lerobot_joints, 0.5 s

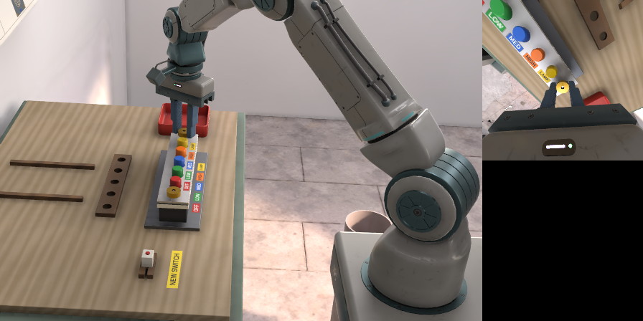R joints 32 42 -23 87 19 55 60, 447 -427 960, 0 0 -100, 85 -52 0, 24. Torso joints 544. Base. Camera 378 915 1661, -3 -87 -50, -100 1 5
{"j1.pos": 32.2, "j2.pos": 42.0, "j3.pos": -23.5, "j4.pos": 86.8, "j5.pos": 18.8, "j6.pos": 55.1, "j7.pos": 60.4, "grip.pos": 22, "t1.pos": 544.4, "forward.pos": 0.0, "left.pos": 0.0, "turn_left.pos": 0.0}

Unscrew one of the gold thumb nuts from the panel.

{"j1.pos": 44.2, "j2.pos": 39.9, "j3.pos": -5.3, "j4.pos": 87.0, "j5.pos": 4.2, "j6.pos": 53.0, "j7.pos": 0.5, "grip.pos": 0, "t1.pos": 544.5, "forward.pos": -0.2, "left.pos": 0.0, "turn_left.pos": 0.0}
